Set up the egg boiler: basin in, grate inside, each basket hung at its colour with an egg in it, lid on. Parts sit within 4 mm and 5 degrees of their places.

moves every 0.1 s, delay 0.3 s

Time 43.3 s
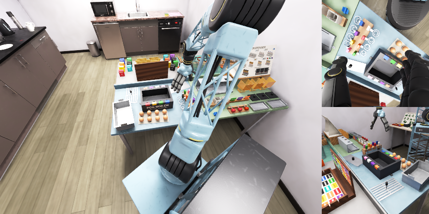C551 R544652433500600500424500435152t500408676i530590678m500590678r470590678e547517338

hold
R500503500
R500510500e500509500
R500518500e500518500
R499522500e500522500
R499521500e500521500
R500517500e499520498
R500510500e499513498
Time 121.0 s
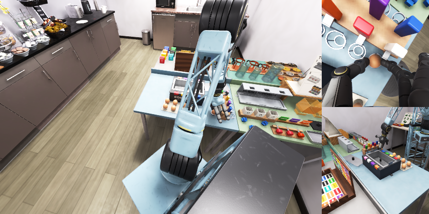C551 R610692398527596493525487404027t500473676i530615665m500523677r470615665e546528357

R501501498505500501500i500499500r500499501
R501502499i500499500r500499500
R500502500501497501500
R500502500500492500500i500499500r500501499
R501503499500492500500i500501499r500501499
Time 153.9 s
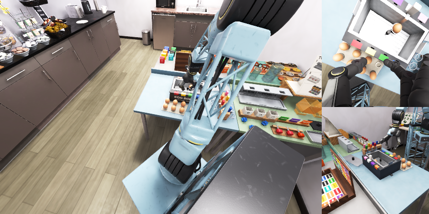C551 R551663427503597523599494510046t500465676i530625657m500534678r470622659e544513329

R498530496500515500500e492509525
R499522498501510500500
R499511500
hold
hold
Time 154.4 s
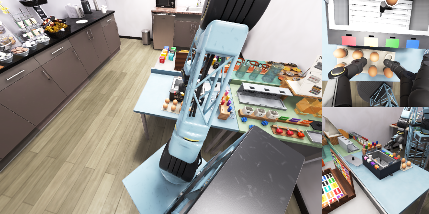C551 R548679420509597522596497474046t500464676i530625657m500534678r470622659e538517340

hold
hold
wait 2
Re505501500
hold
Re508501499
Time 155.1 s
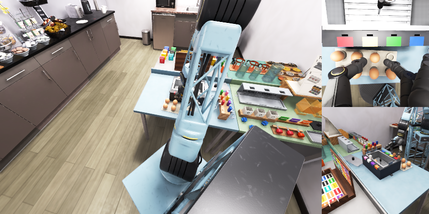C551 R548681420510597522596497472046t500464676i530625657m500534678r470622659e538517341

R500504500
R502512499
R500519500
R500522499e498510519
R500521499e498510518
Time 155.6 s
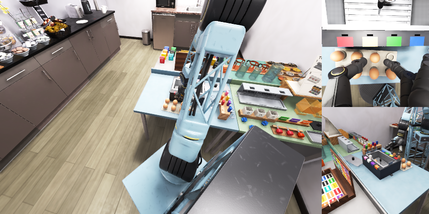C551 R548683420510597522596497472046t500464676i530625657m500534678r470622659e540518343

R500518500e499510516
R500512500e499507511
R500505500e499503505
R500501499e499501501
hold
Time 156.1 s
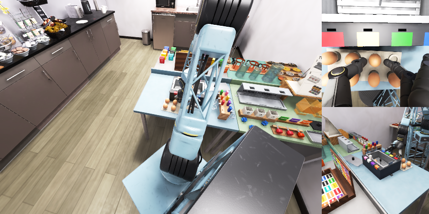C551 R549693420510597522596497472046t500464676i530625657m500534678r470622659e540523351

hold
hold
Rt500504500m500496500r500503498
Rt500505500m500494500
Rt500505500
Rt500505500m500494500
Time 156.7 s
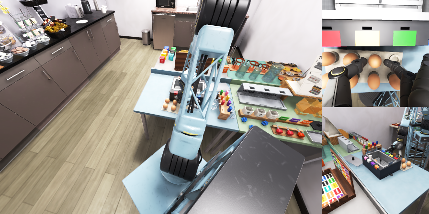C551 R549693420510597522596497472043t500466676i530625657m500532678r470623658e540523352

Rt500505500m500494500
Rt500505500m500494500
Rt500502499i500499501m500495498r500499501
Rt500505498i500496503m500491496r500495505
Rt500507497i500493506m500487495r500493506
